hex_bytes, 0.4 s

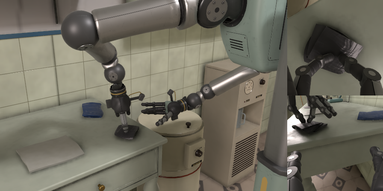R 37 537 1184, -89 17 -41, -42 0 91, 126, tips 0 -75 145, 23 100 131, 0 74 147, -23 103 129. L -71 511 1024, 14 99 9, 15 7 -99, 8, tips 0 16 145, 23 -99 132, 0 -10 146, -23 -100 131. Camera 1393, 0 34 94, 100 0 0

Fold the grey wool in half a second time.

80080080080080080000080080080080080080080080080080080080083E88280B7957C7BC5EF8800800800800800800800812806800800800
